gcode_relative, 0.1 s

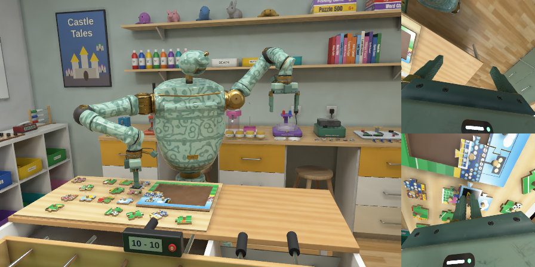R 427 -279 71, 0 0 -100, 100 9 0, 11. L 354 415 359, 0 0 -100, 0 100 0, 110. Base. Camera 1690 -174 555, -97 14 -21, 15 99 -2

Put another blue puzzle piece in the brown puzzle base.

T1 G91 G1 X15.5 Y23.8 Z0.1 A0.1 B0.1 C0.3 S0.0
